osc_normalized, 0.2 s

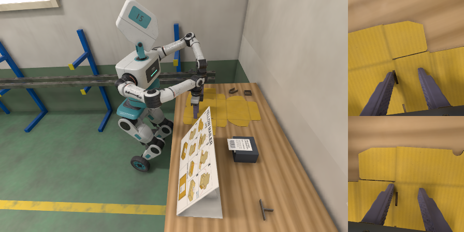R 492 -121 15, 1 0 -100, -8 100 0, 50. L 473 106 15, 1 -1 -100, -8 100 -1, 50. Base. Camera 722 -1038 820, -30 70 -65, 94 34 -7

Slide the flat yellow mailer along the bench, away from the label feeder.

[-0.141, 0.076, 0.001, 0.001, -0.004, -0.091, 0.22, -0.060, 0.087, 0.001, 0.008, -0.007, -0.091, 0.21, 0.000, 0.000, 0.000]
